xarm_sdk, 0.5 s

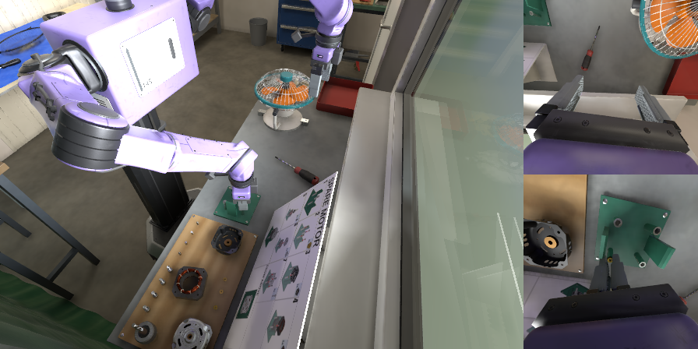R 456 -117 55, 0 0 -100, -49 87 1, 9. L 537 236 311, 0 0 -100, 0 100 0, 94. Base. Camera 721 -513 755, -29 58 -76, 89 46 1
right.set_servo_cartesian([456.1, -117.1, 54.7, 179.7, -0.1, -150.7])
right.set_gripper_position(84)
left.set_servo_cartesian([537.0, 236.4, 310.9, 180.0, 0.1, -180.0])
left.set_gripper_position(850)
base.move(0.0, 0.0, 0.0)

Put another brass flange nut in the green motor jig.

right.set_servo_cartesian([456.4, -117.1, 60.9, 179.7, 0.0, -150.6])
right.set_gripper_position(220)
left.set_servo_cartesian([537.0, 236.5, 311.0, 180.0, 0.1, -180.0])
base.move(0.1, 0.0, 0.0)
